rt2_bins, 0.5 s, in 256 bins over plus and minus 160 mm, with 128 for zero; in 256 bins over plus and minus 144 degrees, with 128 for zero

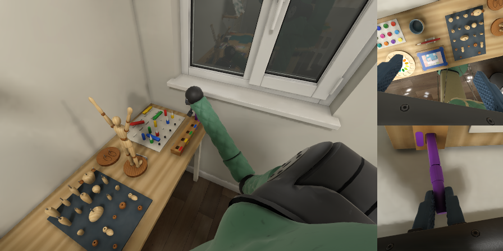R 725 -561 935, 45 -49 -75, 73 68 0, 16. L 563 310 1411, 0 0 -100, 0 -100 0, 110. Base. Head -37 43. Camera 126 -48 1512, 58 -43 -69, -60 -80 0

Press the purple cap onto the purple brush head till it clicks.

0 128 128 119 128 128 128 255 128 128 128 128 128 128 0 128 128 128 128 128
